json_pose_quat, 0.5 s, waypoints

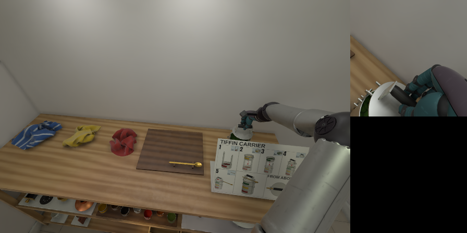R 682 -142 250, 0 0 -100, 99 13 0, 12, tips 17 40 125, 21 69 128, 4 66 128, -14 66 122, -28 79 109. Base. Camera 26 162 876, 74 9 -67, 12 -99 0
{"arm": {"position": [0.682, -0.142, 0.250], "rotation": [0.001, -0.659, -0.752, -0.002], "gripper": 0.012, "thumb": [0.017, 0.040, 0.125], "index": [0.021, 0.069, 0.128], "middle": [0.004, 0.066, 0.128], "ring": [-0.014, 0.066, 0.122], "little": [-0.028, 0.079, 0.109]}, "base": [0.000, 0.000, 0.000]}

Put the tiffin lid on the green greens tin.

{"arm": {"position": [0.682, -0.139, 0.216], "rotation": [0.009, -0.661, -0.750, -0.003], "gripper": 0.000, "thumb": [0.014, 0.051, 0.121], "index": [0.021, 0.064, 0.127], "middle": [0.004, 0.061, 0.126], "ring": [-0.013, 0.064, 0.122], "little": [-0.027, 0.079, 0.109]}}
